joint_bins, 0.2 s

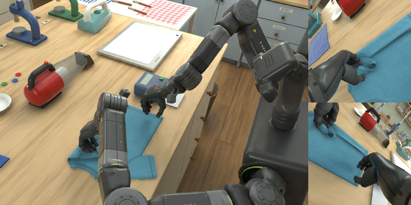R joints 146 23 -122 120 -99 59 -84, 469 -49 928, 0 0 -100, 100 5 0, 28, tips 15 25 124, 21 68 125, 4 68 125, -12 69 121, -28 71 110. L joints 110 40 -88 97 78 -85 60, 557 166 909, -24 0 -97, -97 -5 24, 32, tips 15 -23 124, 21 -71 125, 4 -70 125, -13 -71 121, -28 -73 109. Torso joints 171. Camera 185 659 1649, 28 -70 -66, -90 -43 7

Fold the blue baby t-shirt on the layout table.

128 128 128 128 128 128 128 74 128 128 128 128 128 128 128 128 128 128 128 128 128 128 128 129 130 129 133 129 126 131 86 128 128 128 128 128 128 128 128 128 128 128 128 128 128 128 128
